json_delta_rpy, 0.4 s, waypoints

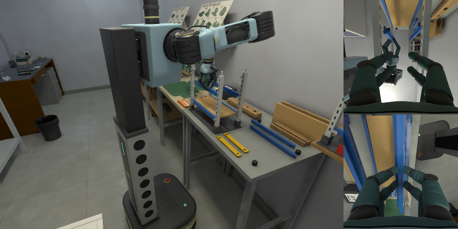R 365 -15 999, 4 0 -100, -98 17 -4, 5, tips 19 -10 130, 19 11 130, -19 11 130, -19 -11 131. L 449 180 1077, -17 -92 -34, 98 -18 0, 30, tips 18 23 131, 19 -23 131, -19 -23 131, -19 23 131. Base. Camera -312 -763 1350, 44 76 -47, 86 -52 -3

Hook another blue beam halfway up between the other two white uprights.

{"right": {"position": {"x": -2.3, "y": -0.1, "z": -1.1}, "rotation": {"roll": -1.9, "pitch": -10.6, "yaw": 0.4}, "grip": 0.00, "thumb": {"thumb_x": -0.1, "thumb_y": 34.4, "thumb_z": -26.9}, "index": {"index_x": 0.0, "index_y": -43.4, "index_z": -33.3}, "middle": {"middle_x": 0.0, "middle_y": -41.4, "middle_z": -32.3}, "ring": {"ring_x": 0.0, "ring_y": 46.6, "ring_z": -50.8}}, "left": {"position": {"x": -0.1, "y": 0.0, "z": 0.0}, "index": {"index_x": 0.0, "index_y": 0.1, "index_z": 0.1}, "middle": {"middle_x": 0.0, "middle_y": 0.1, "middle_z": 0.0}, "ring": {"ring_x": 0.0, "ring_y": 0.1, "ring_z": -0.1}}, "base": {"forward": 0.0, "left": 0.1, "turn_left": 0.0}}
